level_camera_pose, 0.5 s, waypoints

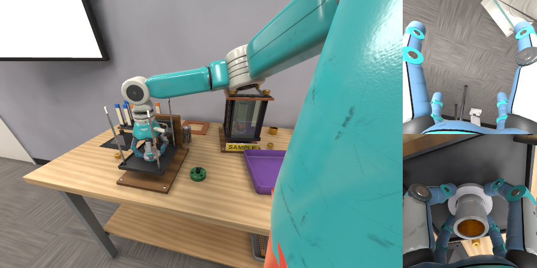R -172 285 380, -1 100 1, -95 -1 -30, 50, tips 0 -31 122, 32 0 122, 0 32 122, -32 0 122. L -351 -28 -245, -1 100 0, 58 1 81, 126, tips 0 73 123, 73 0 123, 0 -73 123, -73 0 123. Base. Head -54 29. Camera 1123, 0 48 88, 100 0 0
R457571345499600501405499470050t500500500i500500500m500500500r500500500 L412493189499600500558501581126t500500500i500500500m500500500r500500500 B500500500 E500500

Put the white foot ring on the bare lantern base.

R457572345499600501405499470056t500496500i504500500m500504500r496500500
